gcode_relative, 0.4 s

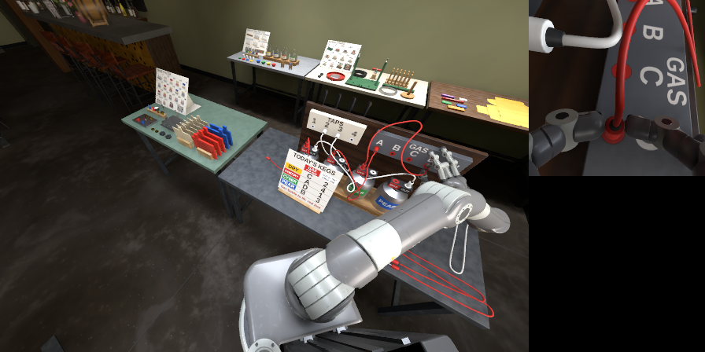R 415 -707 1056, 100 4 -3, 3 11 99, 16, tips 0 -23 158, 30 96 176, 0 17 159, -30 96 176. Base. Camera 15 141 1669, 62 -12 -77, -19 -98 0

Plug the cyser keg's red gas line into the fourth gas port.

G91 G1 X-6.1 Y-2.6 Z5.1 A0.0 B0.0 C0.0 S29.6
M100 (thumb) 0.0 -3.0 0.0
M100 (index) 0.0 18.6 -11.1
M100 (middle) 0.0 7.4 0.4
M100 (ring) 0.0 22.9 -14.0
